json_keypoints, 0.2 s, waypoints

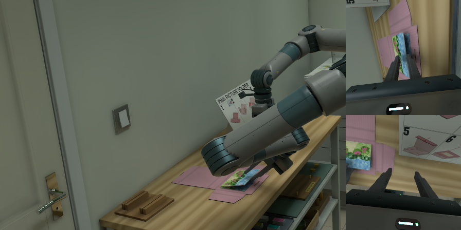R 546 -91 92, 0 0 -100, 12 -99 0, 74. L 496 120 40, 75 -5 -67, -67 -8 -74, 24. Base. Camera -406 1600 794, 62 -74 -28, -78 -62 -11
{"right": {"points": [546.3, -91.9, 212.4, 540.8, -44.7, 92.6, 552.0, -138.2, 92.3]}, "left": {"points": [406.7, 125.2, 120.1, 481.4, 117.9, 24.0, 510.7, 121.3, 56.5]}, "base": [0.0, 0.0, 0.000]}

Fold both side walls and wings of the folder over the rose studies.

{"right": {"points": [546.3, -91.9, 212.4, 540.8, -44.8, 92.6, 552.0, -138.3, 92.3]}, "left": {"points": [386.5, 118.6, 125.1, 459.6, 112.8, 27.7, 489.2, 119.0, 59.4]}}
